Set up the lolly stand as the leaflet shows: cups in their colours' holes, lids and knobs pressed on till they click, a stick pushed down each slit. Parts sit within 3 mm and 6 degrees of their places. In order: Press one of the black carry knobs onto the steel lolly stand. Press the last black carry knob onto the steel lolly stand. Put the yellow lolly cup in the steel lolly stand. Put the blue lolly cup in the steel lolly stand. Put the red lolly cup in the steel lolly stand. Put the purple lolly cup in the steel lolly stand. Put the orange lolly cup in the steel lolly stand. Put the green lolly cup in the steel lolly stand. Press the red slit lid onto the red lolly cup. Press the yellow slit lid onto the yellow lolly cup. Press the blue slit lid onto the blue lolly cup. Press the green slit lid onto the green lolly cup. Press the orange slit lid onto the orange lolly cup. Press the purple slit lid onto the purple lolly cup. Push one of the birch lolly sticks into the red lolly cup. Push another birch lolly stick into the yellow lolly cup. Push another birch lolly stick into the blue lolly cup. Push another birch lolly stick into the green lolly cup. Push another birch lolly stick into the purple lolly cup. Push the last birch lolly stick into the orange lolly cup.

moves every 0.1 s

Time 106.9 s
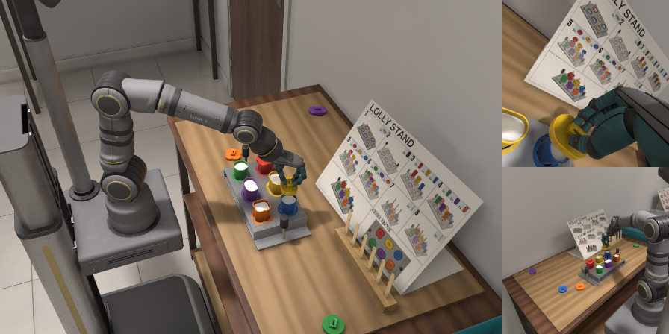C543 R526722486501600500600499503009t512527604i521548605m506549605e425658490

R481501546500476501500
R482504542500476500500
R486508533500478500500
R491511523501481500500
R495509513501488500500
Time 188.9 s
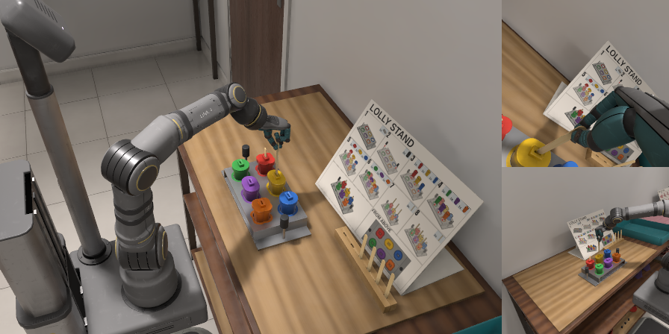C543 R520707500511599503597489520000t512533605i514543605m506537556e444658427

hold
hold
hold
hold
R500500499500501500500
hold
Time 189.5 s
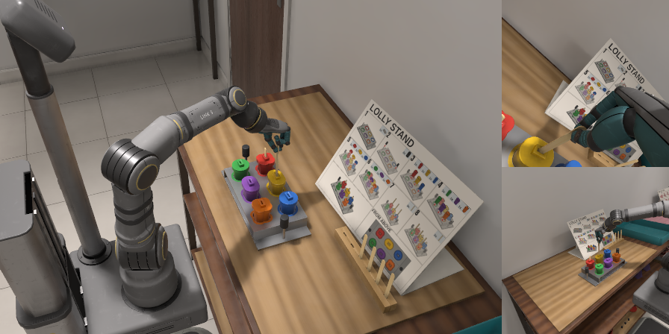C543 R520709500511599503597489520000t512533605i514543605m506537556e444658428

hold
hold
R501501500
hold
hold
hold
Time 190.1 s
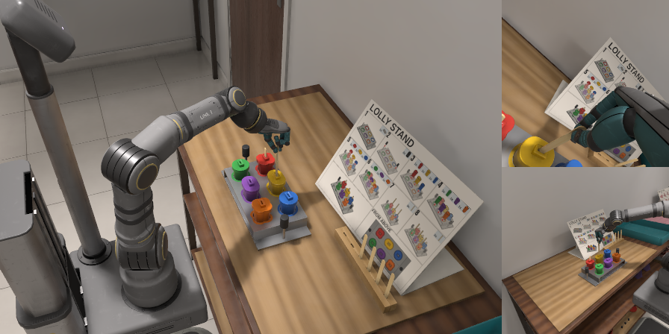C543 R520709501511599503597489519000t512533605i514543605m506537556e444658428

hold
R501508499
R501518499500499500500
R501529499
R501535500
R501536500
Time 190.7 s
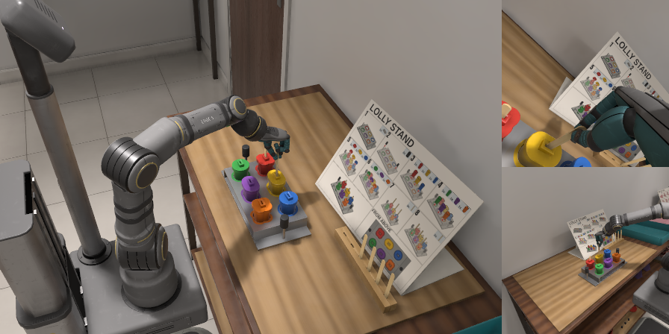C543 R520717500511599503597489520000t512533605i514543605m506537556e444658429

R501533500
R501526499
R500518499
hold
R500504500
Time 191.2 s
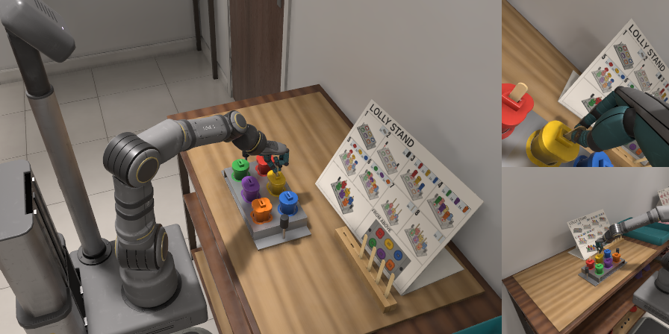C543 R520727500511599503597489520000t512533605i514543605m506537556e444658432

R501501500
hold
hold
Rt502505499i501496499
Rt500502500i500499500
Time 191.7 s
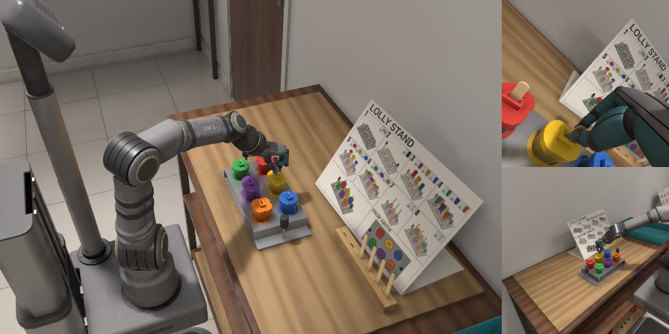C543 R520727501511599503597489520000t513533605i514543606m506537556e444658433

Rt500499500i500501500
Rt500499500
Rt500498500i500502500
Rt500498499i499504500
Rt500495499i498511500m500500501
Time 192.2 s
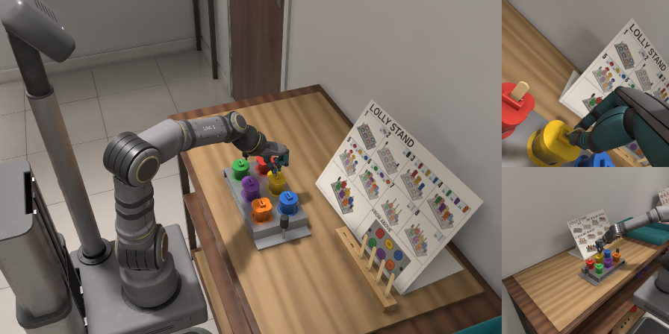C543 R520727501511599503597489520000t512529605i514543605m506537556e444658433

Rt501489499i498519499m500500503
Rt501487500i499518499m500500505
Rt501492500i500511500m500500502
Rt500497500i500503500m499500502
Rm499500502
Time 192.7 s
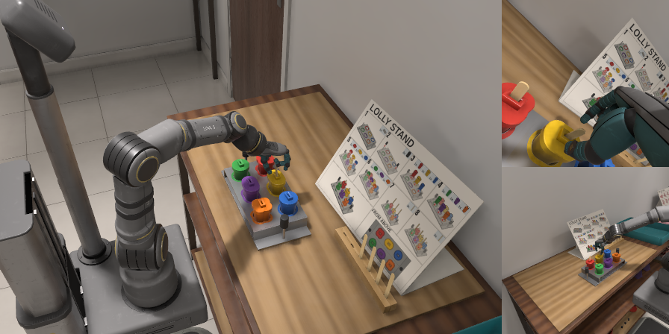C543 R520727501511599503597489520019t513518604i513561605m505537560e444658433

R501498499i500499500
R501490499
R501481499
R501480498496499500500
R502485495491498499500
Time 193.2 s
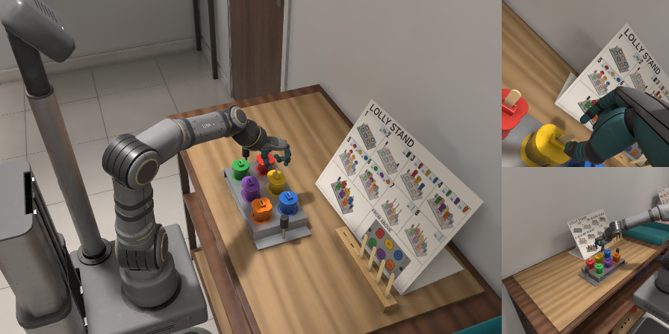C543 R520722500511599501597489521019t513518604i513561605m505537562e444658431

R505492489486496498500
R507496484482495497500
R509498479480494496500
R509500478479493495500
R509501477480493495500
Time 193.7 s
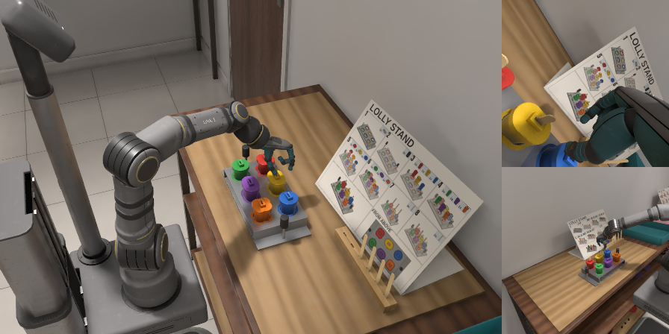C543 R523721492516596477595491531019t513518604i513561605m505537562e444658432

R509503476480493495500
R509505477480494494500
R508507478480494493500
R506509482482494493500
R505510487485495495500
